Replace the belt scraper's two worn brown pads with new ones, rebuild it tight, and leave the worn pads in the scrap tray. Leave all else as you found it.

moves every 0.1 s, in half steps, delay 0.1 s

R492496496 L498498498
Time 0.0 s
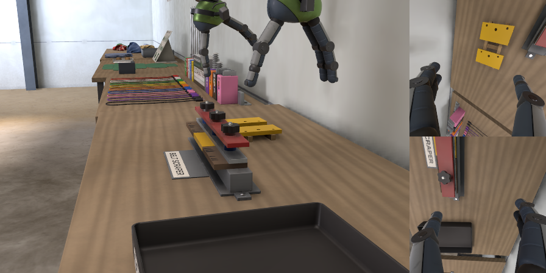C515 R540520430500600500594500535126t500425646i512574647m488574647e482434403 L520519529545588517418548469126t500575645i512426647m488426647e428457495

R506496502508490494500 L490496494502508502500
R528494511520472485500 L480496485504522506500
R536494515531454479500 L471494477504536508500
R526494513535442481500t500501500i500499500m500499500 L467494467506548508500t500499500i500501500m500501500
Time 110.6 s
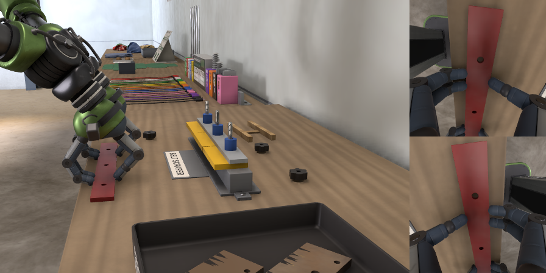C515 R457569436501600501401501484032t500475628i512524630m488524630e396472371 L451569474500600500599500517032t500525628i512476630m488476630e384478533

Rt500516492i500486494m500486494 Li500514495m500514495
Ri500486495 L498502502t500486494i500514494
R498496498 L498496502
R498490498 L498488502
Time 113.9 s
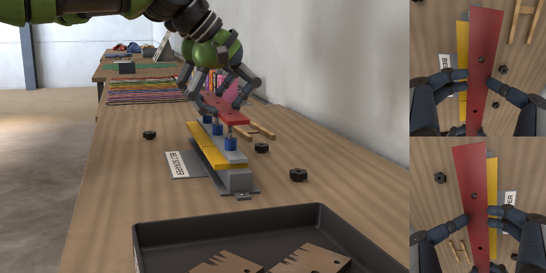C515 R513540446513599501402513483027t500478627i512522630m488522630e413481400 L507540484514599502598486517027t500522628i512478630m488478630e401481512

hold
hold
hold
R498504498t500517489m500488496 L496504503500498500500
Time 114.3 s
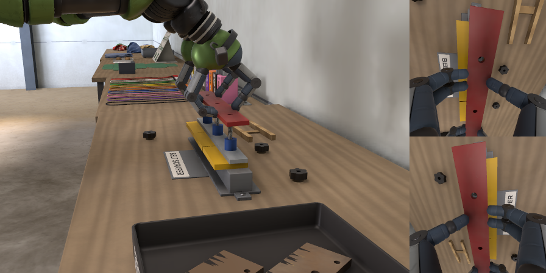C515 R513540446514599501402514483027t500478627i512522630m488522630e413481400 L506540484514599502598486517027t500522627i512478630m488478631e402481512

R498508498500500502500 L494508503500498502500
R496510499 L494510503
R498512498 L494512503
R498512498 L496512503
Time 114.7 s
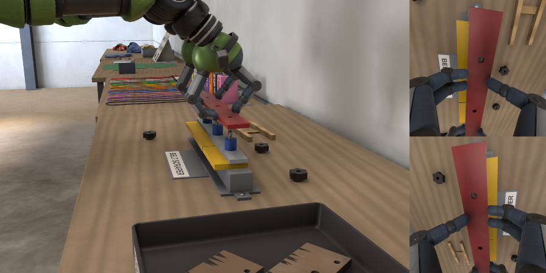C515 R513541446513599501402513483027t500478627i512522630m488522630e413481401 L506541484513599502598487518028t500522627i512477631m488477631e402481512

R498510498500500500500 L496512501
R498506498
L496504501
hold
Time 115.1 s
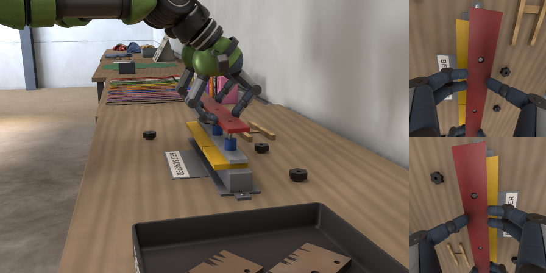C515 R513543446512599501402513483027t500478627i512522630m488522630e413481401 L506543484513599502598487518028t500522627i512477631m488477631e402481512

hold
R498512498 L496512501
R498524498 L496524501
R498532498 L496534501
R498532498t500513492i500491497m500491498 L496532501t500486491i500509497m500510496
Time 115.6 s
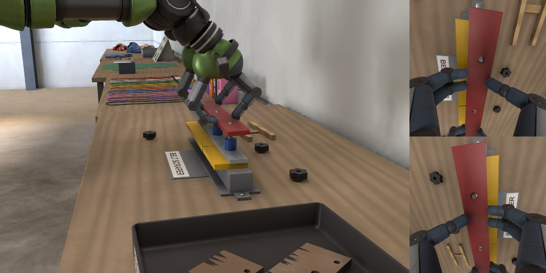C515 R513544446513599501402513483027t500478627i512522630m488522630e414481401 L506544484513599502598487518028t500522627i512477631m488477631e402481512

Rt500505497i500497499m500497499 L496522501t500495497i500503499m500504499
Rt500499500i500501500m500501500 Lt500501500i500499500m500499500
Rt500498500i500502500m500502500 Lt500502500i500498500m500498500
R496496501t500496500i500503500m500503500 L496498501t500504500i500497500m500497500
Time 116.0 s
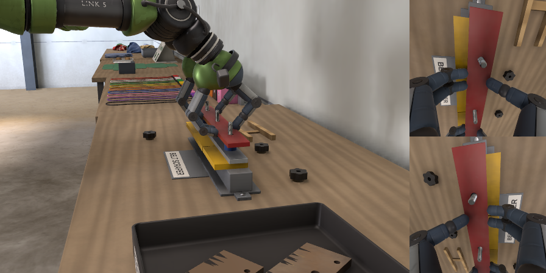C515 R513549446512599501402512483028t500478627i512523631m488523631e414481401 L506549484513599502598487518029t500522627i512476631m488476631e403481512

R498484502t500495500i500504500m500504500 L498482500t500505500i500496500m500496500
R498466502t500495501i500505500m500504500 L496460501t500505501i500496500m500496500
R506438499500502500500t500496502i500505500m500504500 L485430508498496500500t500505502i500496500m500496500
R517420493500508502500t500497502i500503500m500503500 L469412519498490502500
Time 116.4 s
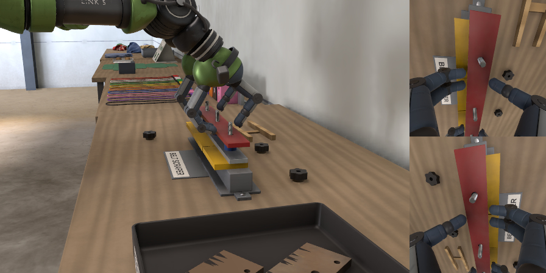C515 R513547446513599501402513483037t500473627i512527631m488527631e414481401 L506546484513599502598487518037t500527627i512473631m488473631e402481512

R546426485501520506500 L440426542497480507500m500498499
R575448476501530508500t500498501 L413454564497472509500
R597472470502538510500 L395482579498466511500t500501500
R606490469500540512500 L390494584498464511500
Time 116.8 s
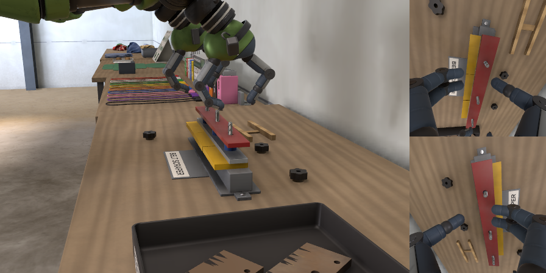C515 R518536444511599501401511489043t500470629i512530631m488530631e419481404 L500535489511599501596489525043t500530629i512470631m488470631e395481515

R606502469500542512500 L390502584498464512500
R602516468500540510500 L392510582498464511500
R585540472501534508500 L404536570498470511500
R561560478501524506500 L424560555497476509500
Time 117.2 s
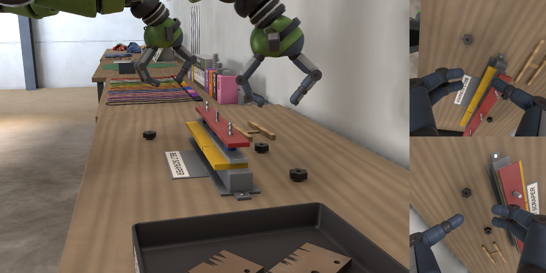C515 R536535439504600500401504513044t500469630i512530631m488530631e438479411 L482534503504600501589496545044t500531629i512470631m488470631e379479519

R534564486500514502500 L452570532499486506500
R515554494 L476560516500492502500
R504532497 L492538503
hold
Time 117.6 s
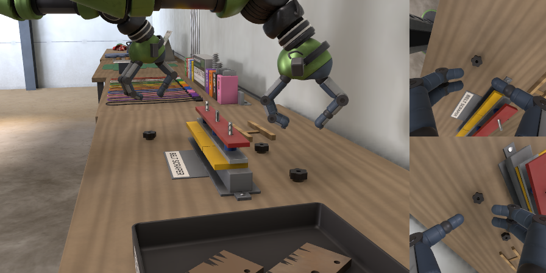C515 R546545435500600500404500527044t500469630i512530631m488530631e448476413 L470544512500600500583500556044t500531629i512470631m488470631e371477518

R498502500500500500500
hold
hold
Lt500501501
Lt500506507i500495505m500495506
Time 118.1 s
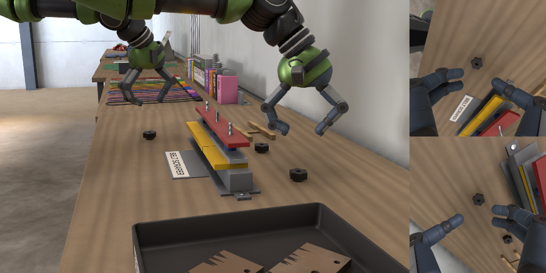C515 R546547436500600500404500527044t500469630i512530631m488530631e448476414 L470547512500600500582500557044t500531629i512470631m488470631e371477518

Lt500520515i500481513m500482514
Lt500534516i500466516m500467516
Lt500534510i500463510m500464510
Lt500521503
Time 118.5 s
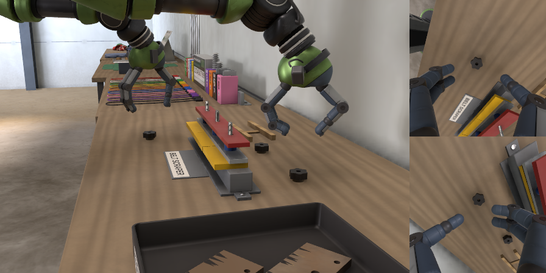C515 R546547436500600500404500527044t500469630i512530631m488530631e448476414 L470547512500600500582500557096t500557646i512444647m488444646e371477518

Lt500512499i500489499m500488499
hold
hold
hold
